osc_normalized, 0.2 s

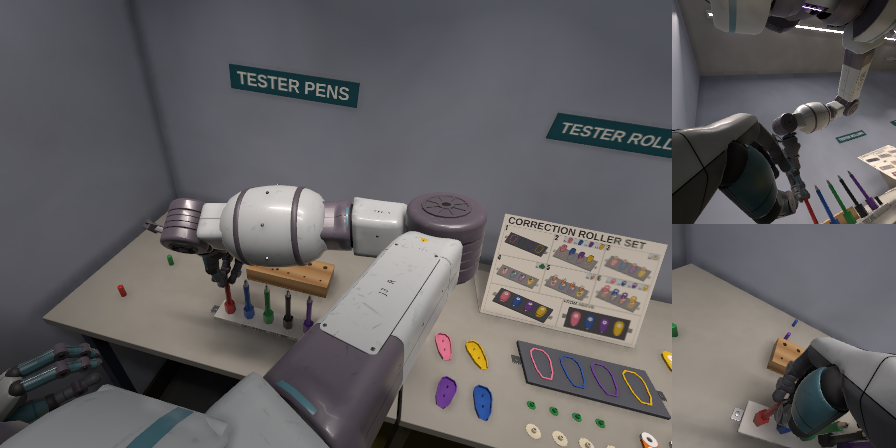R 571 45 983, -11 4 -99, 98 -17 -11, 1, tips 21 48 152, 34 70 154, 9 70 154. L 293 177 966, 78 -57 -26, -21 15 -96, 30, tips 22 -33 154, 30 -83 155, 6 -84 154. Base. Camera 74 -304 1598, 79 13 -60, 23 -97 8

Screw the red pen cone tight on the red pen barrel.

[0.000, 0.007, 0.000, -0.003, 0.000, -0.580, 1.00, 0.000, 0.000, 0.000, 0.000, 0.000, 0.000, 0.000, 0.000, 0.000, 0.000, 0.000, 0.000, 0.000, 0.000, 0.000, 0.50, 0.000, 0.000, 0.000, 0.000, 0.000, 0.000, 0.000, 0.000, 0.000, 0.000, 0.000, 0.000]
